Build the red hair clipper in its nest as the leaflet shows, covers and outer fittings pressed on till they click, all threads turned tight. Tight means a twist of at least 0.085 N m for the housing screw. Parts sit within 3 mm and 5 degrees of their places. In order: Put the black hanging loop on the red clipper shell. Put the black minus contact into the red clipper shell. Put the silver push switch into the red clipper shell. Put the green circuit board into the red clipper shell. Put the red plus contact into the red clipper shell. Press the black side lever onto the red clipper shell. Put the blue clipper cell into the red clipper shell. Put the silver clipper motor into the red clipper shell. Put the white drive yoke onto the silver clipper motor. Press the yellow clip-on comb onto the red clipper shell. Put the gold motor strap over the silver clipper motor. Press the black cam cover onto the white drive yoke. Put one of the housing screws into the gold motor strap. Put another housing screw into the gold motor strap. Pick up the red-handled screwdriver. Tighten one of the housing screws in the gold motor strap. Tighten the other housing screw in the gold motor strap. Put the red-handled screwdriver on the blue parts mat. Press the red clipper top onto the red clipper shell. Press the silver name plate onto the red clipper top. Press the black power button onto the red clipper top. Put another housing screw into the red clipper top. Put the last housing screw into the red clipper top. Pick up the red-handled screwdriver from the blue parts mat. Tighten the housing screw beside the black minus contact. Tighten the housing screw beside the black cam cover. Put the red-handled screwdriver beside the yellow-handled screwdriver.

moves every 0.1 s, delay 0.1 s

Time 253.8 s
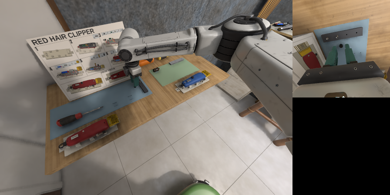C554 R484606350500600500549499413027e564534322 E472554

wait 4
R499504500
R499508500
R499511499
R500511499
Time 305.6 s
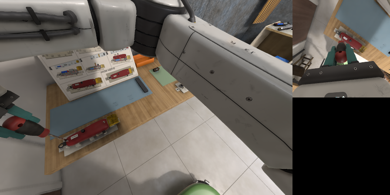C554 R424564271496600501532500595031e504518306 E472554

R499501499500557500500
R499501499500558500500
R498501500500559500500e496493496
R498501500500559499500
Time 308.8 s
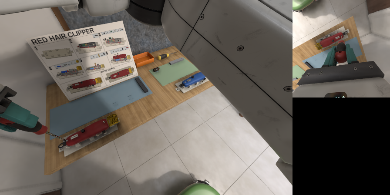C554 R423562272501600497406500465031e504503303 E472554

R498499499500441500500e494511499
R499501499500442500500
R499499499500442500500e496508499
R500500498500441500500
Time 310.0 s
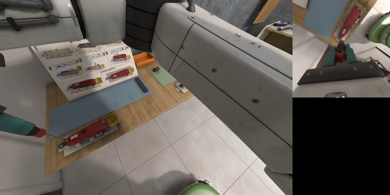C554 R423562271500600503598500481031e501514303 E472554

R502499499500442500500e504507504
R502500500500441500500
R502499501500441500500e505504504
R502500501500442500500
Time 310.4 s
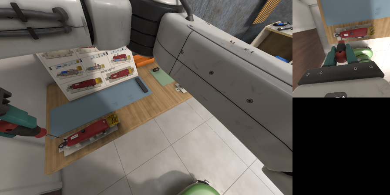C554 R424562271498600503578500562031e502518305 E472554

R502500501500446500500
R501503500500465500500
R500505500500491500500e501502501
R499505499500522500500e499497499
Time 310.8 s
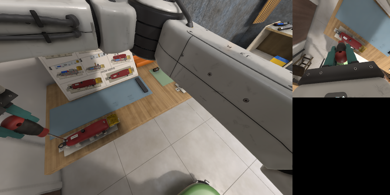C554 R424563271496600501527500596031e503520306 E472554

R499502499500546500500e498495498
R499500499500556500500
R499500500500558500500e495493496
R499500500500559499500
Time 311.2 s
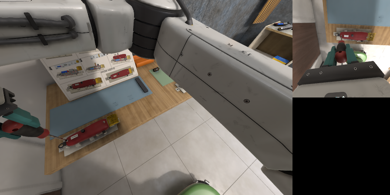C554 R424564271497600503580501560031e503519305 E472554

R499500500500559499500e496493496
R499500501500559499500
R499500501500559499500e496493496
R499500501500559499500
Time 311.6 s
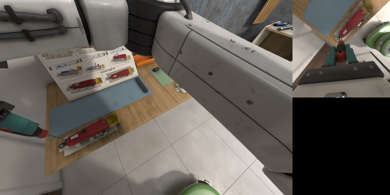C554 R423564271500600503597501477031e501517304 E472554

R500500501501559499500e498493497
R500500502500559499500
R501500502500559499500e501492499
R501500502500559499500
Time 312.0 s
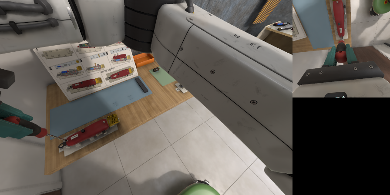C554 R422564272502600501535500407031e501514303 E472554

R502500502500559499500e502492500
R502500501500559499500
R502500501500559499500e503491500
R502500501500559498500
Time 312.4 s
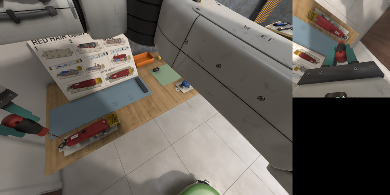C554 R423564272502600499461500408031e502511303 E472554

R502500501499559499500e505490501
R503500500500559499500
R503500500500559499500e505488500
R503500499500558499500
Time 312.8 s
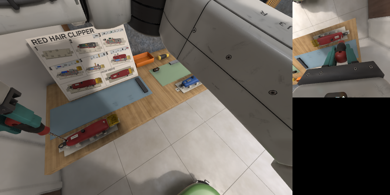C554 R423564273500600497404499470031e504507304 E472554

R503500499499555499500e504487499
R502500499499535499500
R501500499500513499500
hold
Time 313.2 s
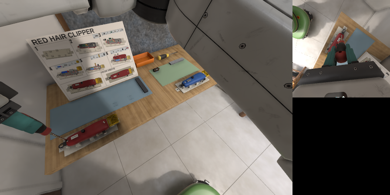C554 R424565272498600497405499532031e506503304 E472554

hold
R501495500499498499505
R500491500499492499500
R500492500500473499500
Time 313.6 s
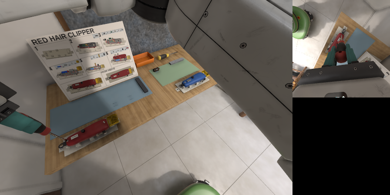C554 R424563272499600497405500531031e506502304 E472554

R498497500501454500500e496510500
R498499501500444500500e496511500
R498499500500442500500
R498500499500441500500e495511499
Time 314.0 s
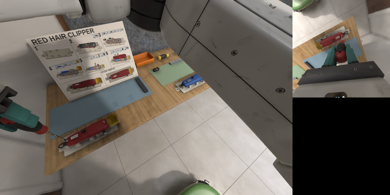C554 R424562273501600497406500465031e504505303 E472554

R498500499500441500500
R499500499500442500500e494508498
R499499499500442500500
R499499498500442500500e497508499
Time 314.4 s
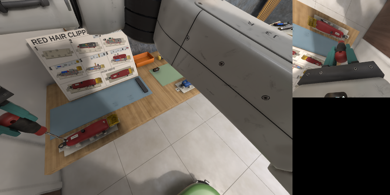C554 R423562272503600499466500406031e502510303 E472554

R500500498500441500500
R500499498501441500500e498504499
R500500498500442500500
R501500498500442500500e500505501
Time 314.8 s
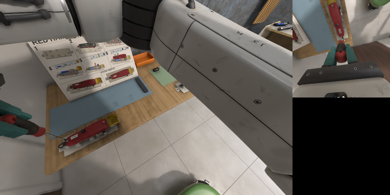C554 R423562271503600502558500419031e500514302 E472554

R502500499500442500500
R501499499500441500500e503506503
R501499499500441500500
R502499499500442500500e503505503
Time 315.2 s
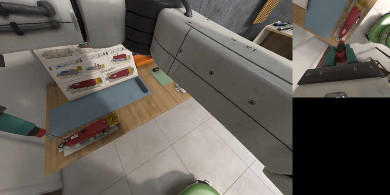C554 R423562271501600503598500481031e501516303 E472554

R502500499500442500500
R502500499500441500500e505504504
R502500500500441500500
R502499501500442500500
